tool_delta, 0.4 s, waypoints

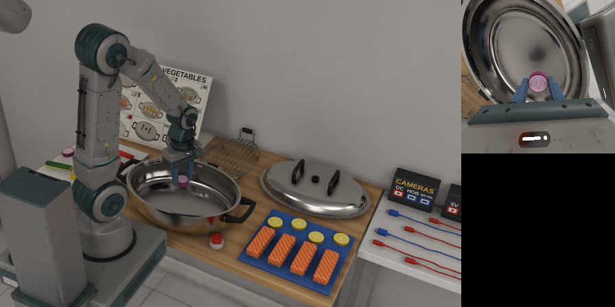R -110 943 1253, -2 100 0, -76 -1 -64, 40. Base. Camera 1067, 2 56 83, 100 -4 0

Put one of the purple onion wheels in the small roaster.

R608436508499500456496 B500500500
